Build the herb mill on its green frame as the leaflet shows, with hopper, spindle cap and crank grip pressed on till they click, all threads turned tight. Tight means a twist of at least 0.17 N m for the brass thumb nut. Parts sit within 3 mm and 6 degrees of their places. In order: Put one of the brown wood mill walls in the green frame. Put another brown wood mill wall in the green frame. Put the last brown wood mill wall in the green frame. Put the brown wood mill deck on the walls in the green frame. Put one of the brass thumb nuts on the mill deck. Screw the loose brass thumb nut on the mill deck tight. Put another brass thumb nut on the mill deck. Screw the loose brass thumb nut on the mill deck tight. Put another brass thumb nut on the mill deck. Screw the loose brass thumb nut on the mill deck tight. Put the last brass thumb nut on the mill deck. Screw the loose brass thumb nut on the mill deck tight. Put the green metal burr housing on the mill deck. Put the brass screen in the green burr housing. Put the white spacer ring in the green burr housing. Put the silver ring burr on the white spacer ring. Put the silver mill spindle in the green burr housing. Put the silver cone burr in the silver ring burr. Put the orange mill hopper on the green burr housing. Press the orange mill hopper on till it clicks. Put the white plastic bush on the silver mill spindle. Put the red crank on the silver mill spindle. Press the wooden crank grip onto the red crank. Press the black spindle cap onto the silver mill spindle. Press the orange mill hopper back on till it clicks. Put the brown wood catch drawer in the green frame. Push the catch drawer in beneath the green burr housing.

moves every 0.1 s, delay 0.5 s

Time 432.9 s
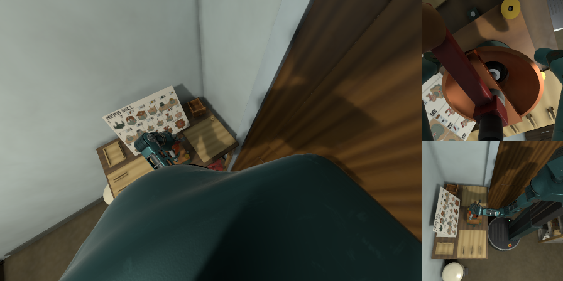C563 R443677325500600500459500409118t500433652i558533653m442534653e477637261

Rt500495501i498499500m502499500
Rt500503500i491495498m508495498
Rt500514499i482489496m518490496
Rt500519498i479487495m521488495
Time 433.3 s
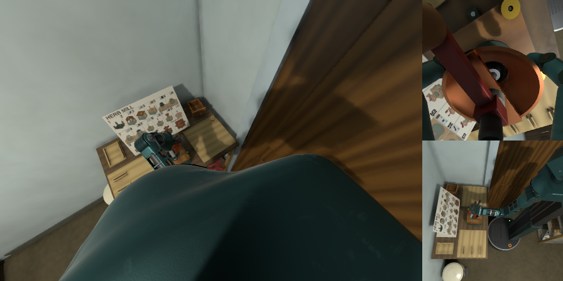C563 R443677325500600500459500409091t500445652i546527653m453527653e477637261

Rm518489496
Ri482489496m517489496
Ri483489497m517489497
Ri483488497m516489497
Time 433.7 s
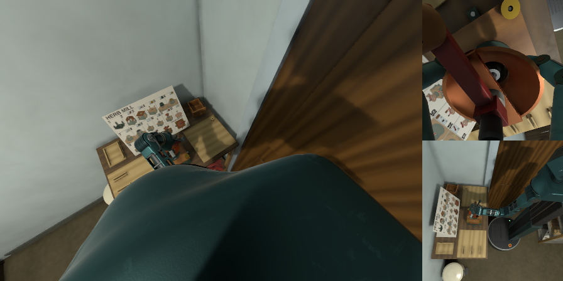C563 R443677325500600500459500409082t500445653i540523652m460523652e477637261

Ri483488497m516489497
Ri483488497m516489497
Ri483488497m516489497
Ri483488497m516488497
Ri483488497m516488497
Ri483487497m516488497
Ri484487496m516488497
Ri484487496m515488497
Ri484487496m515488497
Ri484487497m515487497
R500499500i485487497m515487497
R500498500i485487497m515487497
R500496500i485486497m515487497
R500495500i485486497m515487497
R500494500i485486497m515486497
R500495500i485486497m515486497
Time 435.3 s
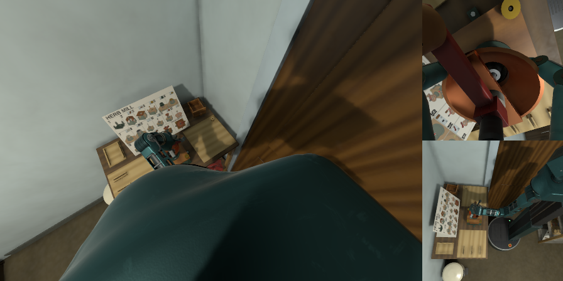C563 R443677325500600500459500409076t500449652i538522650m462522651e477637261

Ri485485497m514486497
R500497500i485485497m514486497
R500498500t500514498i485485497m514486497
Ri485485497m514486497
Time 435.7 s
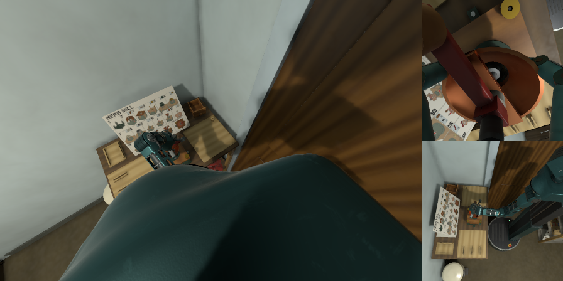C563 R443676325500600500458500409076t500449652i538522651m462522651e477637261

Ri485485497m514486498
Rt500512499i485485497m514486497
Ri485485497m514486497
R500500499i485485497m514486497
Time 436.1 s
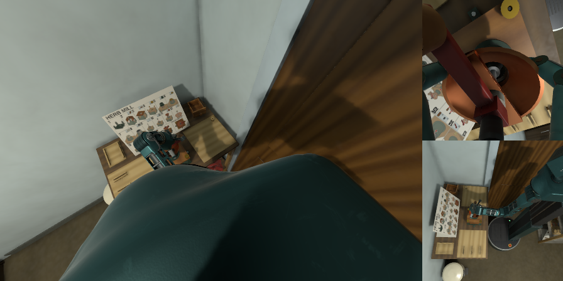C563 R443675325500600500459500409076t500449652i538522651m462522651e477637262

R500502499499501501500t500513499i486485497m514486497
R500504499i486485497m514486497
R500504500i486485497m514485497
R500503500t500512499i486485497m514485497
Ri486485497m514485497
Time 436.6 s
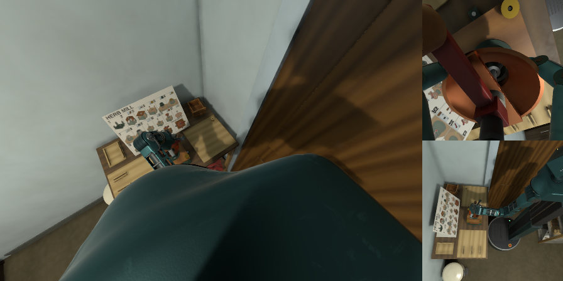C563 R443675325500600500458500409076t500450651i538522651m462522651e477637262

Ri486485497m514485497
Rt500513499i486485497m514485497
Ri486485497m513485497
R500501500t500506499i493492499m507492499
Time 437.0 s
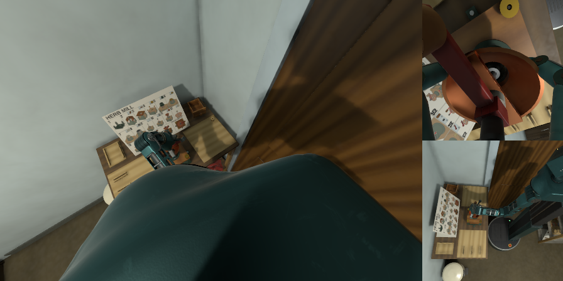C563 R442677325499600499458499409076t500450651i538522651m462522651e477637262

Rt500499500i499500500m501500500
Ri501500500m499500500
R500500500t500499500i501500500m499500500
Rt500499500i501500500m499500500
Rt500498500i501501500m499501500
Rt500492501i510506501m490506501
Rt500486501i517510501m483510501
Rt500485501i517510501m484509501
Rt500493500i509505500m491505500
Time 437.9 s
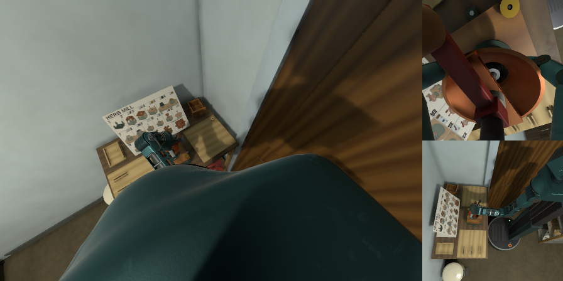C563 R442677325499600499458499409082t500446651i541524651m459524651e477637262

Rt500501500i502501500m498501500
Rt500503500
hold
hold
hold
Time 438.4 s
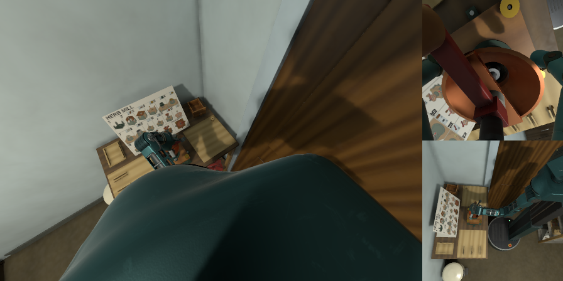C563 R442677325499600499458499409119t500431653i558533652m443533652e477637262

hold
hold
hold
R500499500
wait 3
R500495500
R500488500
R500481500
R500478500
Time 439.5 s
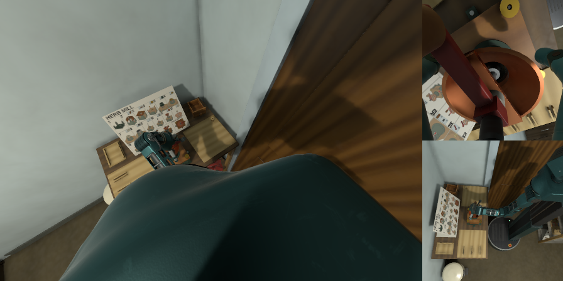C563 R442677325499600499458499409118t500433653i558534652m442534652e477637262

R500479500
R500483500
R500488500
hold
hold
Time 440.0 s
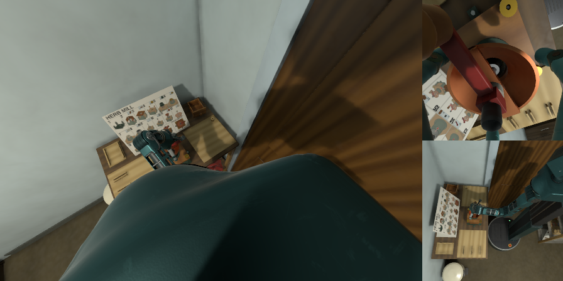C563 R442671325499600499458499409118t500433653i558534652m442534652e476637263

hold
hold
Rt500502500i497498500m503498500
Rt500507500i492495500m508496500
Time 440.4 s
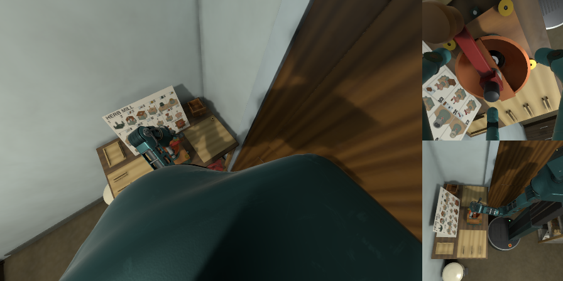C563 R442665325499600499458499409118t500433653i558534652m442534652e475636264

Rt500511500i489494500m511494500
Rt500509500i495497500m505497500
Rt500506500i495497500m505497500
Rt500495500i496498500
Rt500502500i487492499m513493499
Rt500500499i499499500m501499500
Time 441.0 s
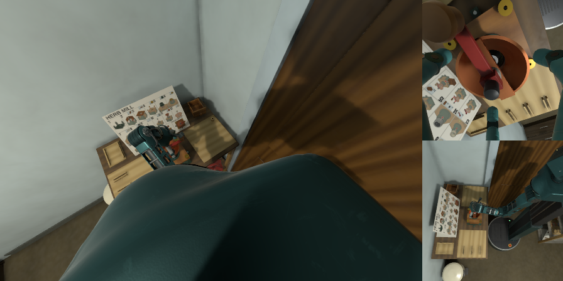C563 R442665325499600499458499409111t500436653i555532652m445532652e474636265

Rt500504500
Rt500502500
Rt500502500
R500501500
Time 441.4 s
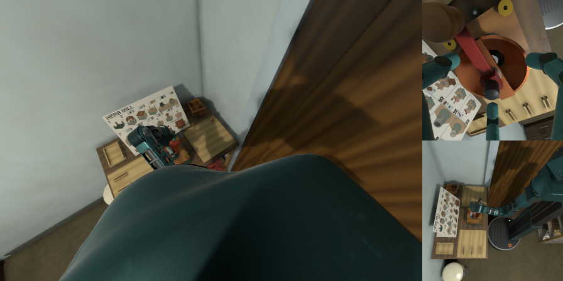C563 R442665325499600499458499409094t500443653i547527652m453527652e474636265

R500503500
R500505500500500499500
R500506500
R500505500
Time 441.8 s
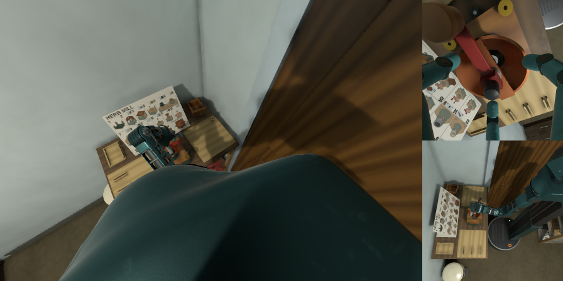C563 R442665325499600499458499409089t500446652i545526652m455526652e474636265

R501505500
R501506500
R501508500
R501510500i501500501
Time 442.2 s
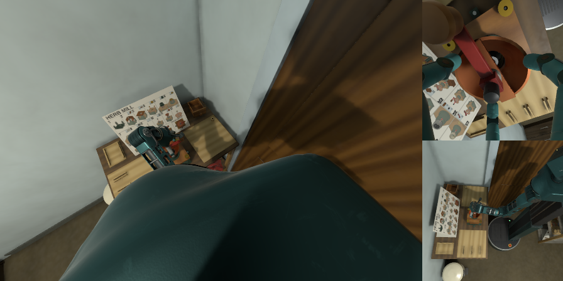C563 R442666325500600499458499409090t500446652i546526652m454526652e475636264

R501512500
R501513500m500500501
R501515499
Ri501500503
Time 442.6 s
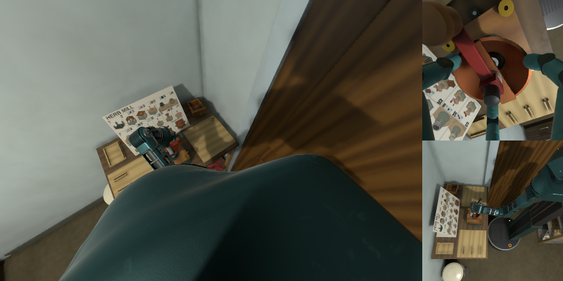C563 R442668326499600499458499409090t500446652i546526652m454527652e475636265

R501514499501500499500m500500502
R500511499t500500501
R500508499
R500505500
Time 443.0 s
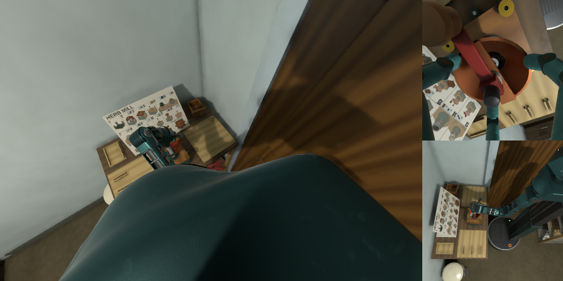C563 R442668326499600499458499409090t500446652i546527651m454527652e474636265

R500502500t500501500i502501502
R500498500m499501501
R500495500
R500494500i501501500m500500499
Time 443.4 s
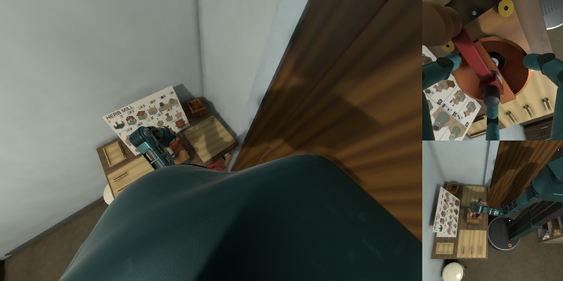C563 R442667326499600499458499409090t500446653i546526652m454527652e474636265

R500495500i499500499
R500497500t500500499i499499498
hold
Rt500499500
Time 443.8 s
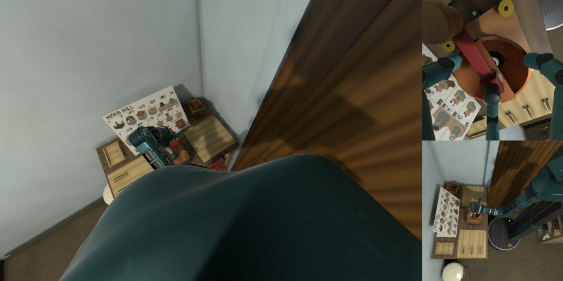C563 R443666325500600499458499409091t500447653i547527654m453527654e475636264

hold
hold
hold
Rt500495500i505503500m495503500
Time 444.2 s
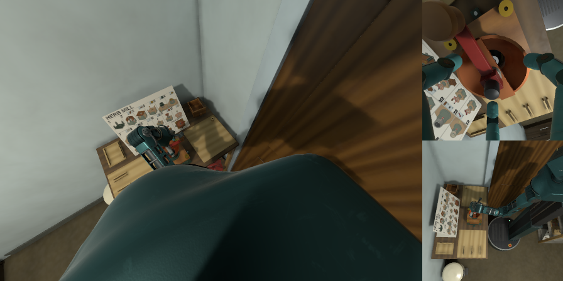C563 R442665325500600500458500409089t500447652i546527653m454527653e474636265

Rt500489500i510506500m490506500
Rt500488500i511507500m489506500
Rt500492500
hold
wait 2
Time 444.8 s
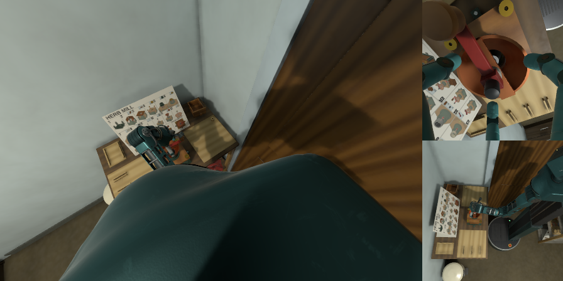C563 R442665325500600500458500409096t500443653i549528652m451528653e474636265

hold
hold
hold
R500504500
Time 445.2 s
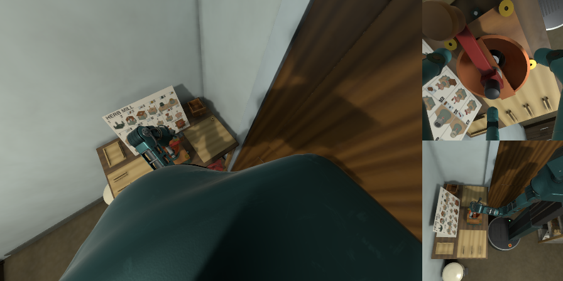C563 R442665325500600500458500409117t500433653i558533652m442533653e474636265

R500511500
R501518500
R501521500
R500521500
R500519499
R500514499
hold
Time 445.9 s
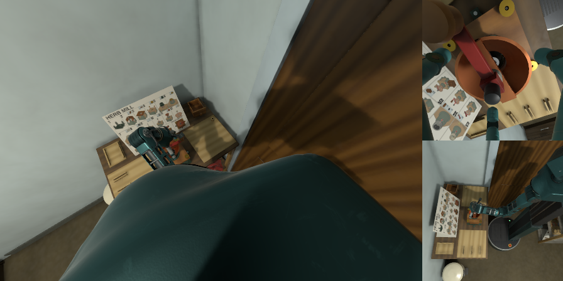C563 R443669325500600500458500409117t500433653i558533652m442533653e475636264

hold
hold
Rt500508500i495497500m504497500
Rt500514500i490494500m509495500
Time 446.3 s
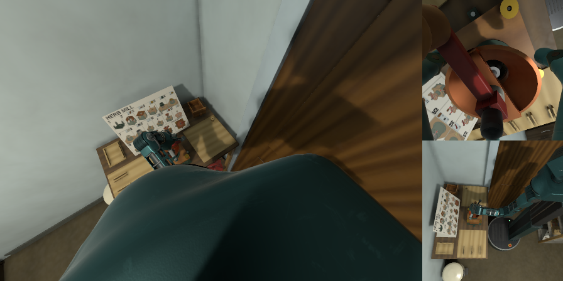C563 R443676325500600500458500409117t500433653i558533652m442533653e477637262

Ri489494500m510494500
Ri489494500m510494500
Ri489494500m510494500
Rt500490500i491495500m510494500
R499500500t500497500i496498500m504498500
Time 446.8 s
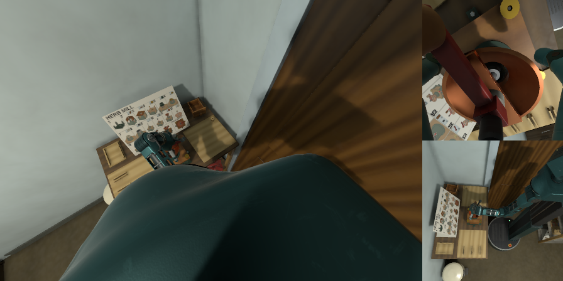C563 R443677325500600500458500409114t500435653i557533652m443533653e477637261

Rt500508500i488493498m512493498
Rt500520498i479488494m521488494
Rt500517498i478487494m522487494
Rm519489495
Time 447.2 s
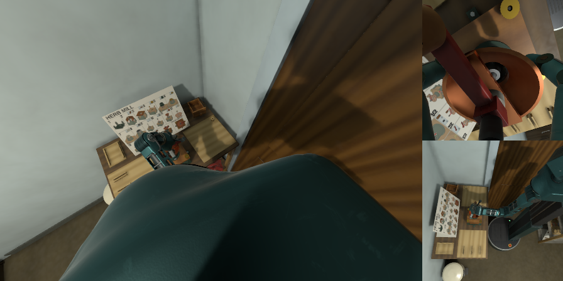C563 R443677325500600500458500409087t500446653i543525652m456526653e477637261

Ri481489496m518490496
Rm518490497
Rm518490497
hold
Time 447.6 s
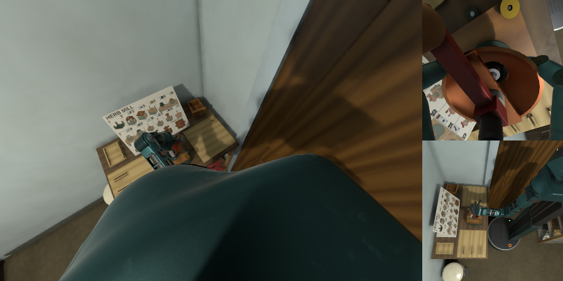C563 R442677325500600500458500409078t500446653i538522651m461522651e477637262

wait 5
Ri481490496m519491496
Ri481490496m519491496
Ri481491496m519491496
Ri481491496m519491497
Ri481491496m519491497
R500497500i481491496m519492497
R500496500i481491496m519491496
R500494501i481491497m519492497
R500492500i481491497m519492497
R500492500i481491497m519492497
Ri480491496m520492496
Ri480491496m520492497
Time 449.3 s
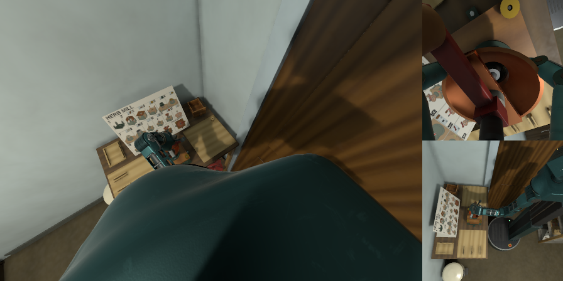C563 R443677325499600499458499409076t500448652i537522650m462522651e477637261

Ri480491496m520492497
Ri480492496m520492497
Ri480492496m520492496
Ri480492496m520493496
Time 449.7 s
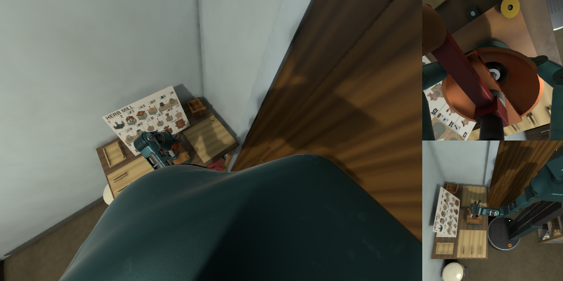C563 R443676325500600500458500409076t500448652i538522651m462522651e477637261

Ri480492496m520493496
Ri480492496m520493496
Ri480492496m520493497
Ri480492496m520493497
Ri480492496m520493497
Ri479493496m520493496
Ri479493496m521494496
Ri479493496m521494496
Ri479493496m521494497
Ri479493496m521494497
Ri479493496m521494496
Ri479493496m521494496
Rt500512499i479493496m521494496
Ri479493496m521494496
Ri479493496m521494496
Ri479493496m521494497
Ri479493496m521495497
Ri479494496m521495497
Ri479494496m521495496
Ri479494496m521495496
Ri479494496m521495496
Rt500511499i479494496m521495497
Ri479494496m521495497
Ri479494496m521495497
Ri479494496m521495496
Ri479494496m521495496
Ri479494496m521495496
Ri479494496m521495497
R500497499i479494496m521495497
R500499498500499501500i479494496m521495497
R500501497500498501500i479494496m521495496
R500502497500498500500i479494496m521495496
R500501498500498500500i479494496m521496496
Rt500511499i479495496m521496497
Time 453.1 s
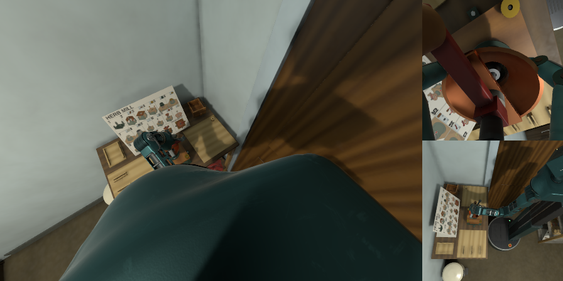C563 R443676325500600500458500409076t500448652i538522651m462522651e477637261

Ri479494496m521496497
R500500498500500500500i479495496m521496497
Ri479495496m521496496
Rt500505500i489497499m511498499
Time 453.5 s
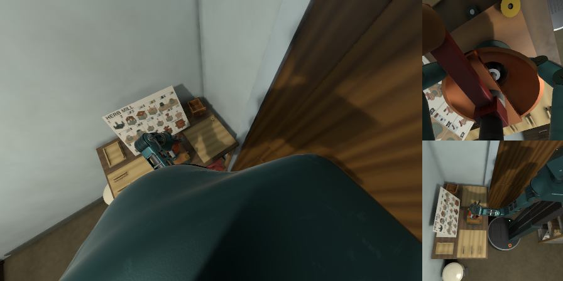C563 R442677325499600499460499408076t500448652i537522651m462522651e477637261

Rt500501500i500500501m500500501
Rt500499500
Rt500499500i501500500m499500500
Rt500499500
Rt500499500i501500499m499500499
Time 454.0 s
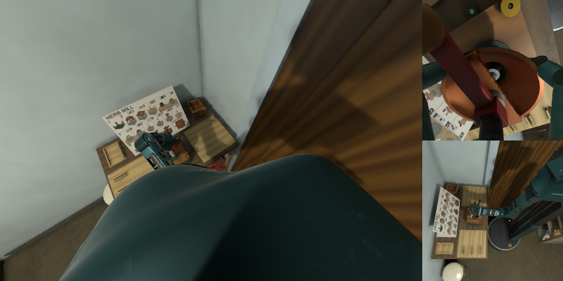C563 R442677324499600499460499408079t500446652i538522651m461523651e477637261

Rt500493500i511506500m490506500
Rt500486501i518511501m483510501
Rt500481500i517510501m483510501
Rt500492500i509505500m491505500
Rt500501500
Rt500506500
Rt500505500
